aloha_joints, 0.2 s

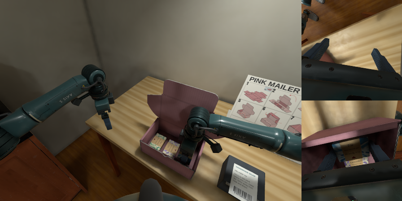R joints 56 41 -78 108 -116 88 6, 396 -153 48, -1 0 -100, -86 52 1, 80. L joints 61 34 -58 88 -115 102 -25, 513 193 142, 1 -1 -100, 94 35 0, 110. Torso joints 436. Base. Head 0 40. Camera 114 0 574, 76 0 -64, 0 -100 0
[1.069, 0.592, -1.014, 1.533, -1.999, 1.782, -0.432, 1.00, 0.982, 0.715, -1.360, 1.891, -2.030, 1.536, 0.109, 0.72, 0.436, 0.000, 0.000, 0.000, 0.001, 0.701]

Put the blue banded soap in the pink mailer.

[1.069, 0.592, -1.014, 1.533, -1.999, 1.782, -0.432, 1.00, 0.948, 0.708, -1.379, 1.857, -2.070, 1.486, 0.095, 0.69, 0.436, 0.000, 0.000, 0.000, 0.002, 0.701]
